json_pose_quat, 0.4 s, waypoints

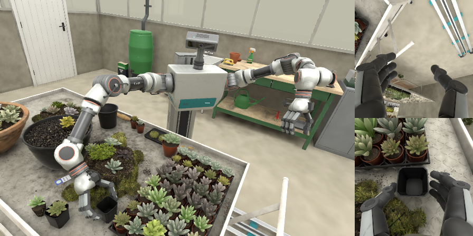R 680 -597 50, 53 47 -71, 66 -75 -1, 70, tips 0 -45 145, 23 43 146, 0 42 147, -23 43 146. L 673 226 277, 35 -9 -93, 11 99 -6, 76, tips 0 47 145, 23 -46 147, 0 -46 147, -23 -45 146. Base. Camera 1177 -555 703, -81 32 -49, 32 94 10
{"right": {"position": [0.680, -0.597, 0.050], "rotation": [0.139, -0.864, -0.327, -0.357], "gripper": 0.070, "thumb": [0.000, -0.045, 0.145], "index": [0.023, 0.043, 0.146], "middle": [0.000, 0.042, 0.147], "ring": [-0.023, 0.043, 0.146]}, "left": {"position": [0.673, 0.226, 0.277], "rotation": [0.179, 0.047, 0.982, -0.038], "gripper": 0.076, "thumb": [0.000, 0.047, 0.145], "index": [0.023, -0.046, 0.147], "middle": [0.000, -0.046, 0.147], "ring": [-0.023, -0.045, 0.146]}, "base": [0.000, 0.000, 0.000]}

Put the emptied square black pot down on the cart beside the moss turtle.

{"right": {"position": [0.668, -0.608, 0.113], "rotation": [0.138, -0.863, -0.328, -0.359], "gripper": 0.083, "thumb": [0.000, -0.051, 0.145], "index": [0.023, 0.049, 0.146], "middle": [0.000, 0.049, 0.147], "ring": [-0.023, 0.049, 0.146]}, "left": {"position": [0.673, 0.226, 0.278], "thumb": [0.000, 0.048, 0.145], "index": [0.023, -0.046, 0.146], "middle": [0.000, -0.047, 0.147]}}
